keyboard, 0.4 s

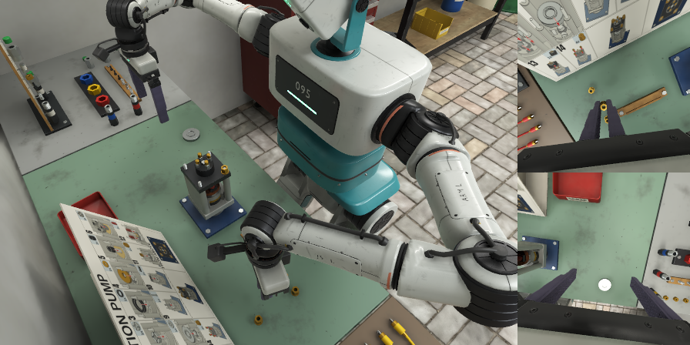R -307 623 784, 0 100 0, -60 1 80, 128. L 3 732 298, 0 100 1, -31 -1 95, 14. Base. Camera 815, -1 76 65, 100 1 0

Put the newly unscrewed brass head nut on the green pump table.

L> d11 f58 s15 e5 x14
